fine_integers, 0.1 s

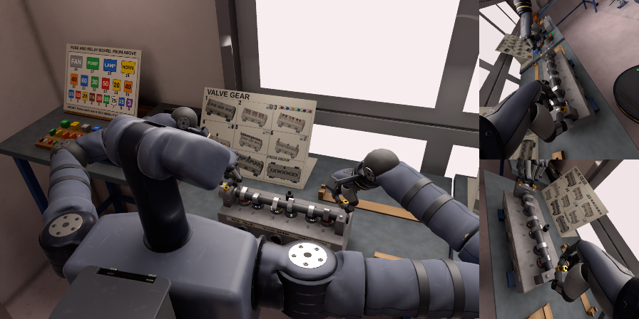R 418 -277 179, 1 0 -100, 83 56 1, 3, tips 18 34 106, 19 58 108, 7 45 62, -10 42 56, -22 41 51. L 463 44 170, 0 0 -100, 7 100 0, 5, tips 17 -32 106, 18 -62 108, 6 -43 74, -10 -40 66, -22 -39 60. Base. Camera -350 -263 874, 78 25 -58, 25 -97 -8
41781,-27661,17940,14743,27587,51,272,1786,3376,10607,1893,5758,10813,657,4538,6233,-1047,4198,5623,-2184,4124,5081,46348,4389,16953,1066,31360,4,516,1731,-3225,10645,1801,-6151,10831,639,-4331,7396,-978,-4046,6584,-2161,-3929,5965,0,0,0

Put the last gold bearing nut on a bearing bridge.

40393,-27987,16625,14611,27766,32,0,1776,3639,10459,1944,5286,10611,659,4454,6279,-1070,4218,5612,-2106,4046,5126,46817,4152,16642,2706,31263,2,525,1734,-3203,10657,1800,-6124,10827,636,-4341,7417,-978,-4047,6591,-2144,-3930,5974,-2,0,-1
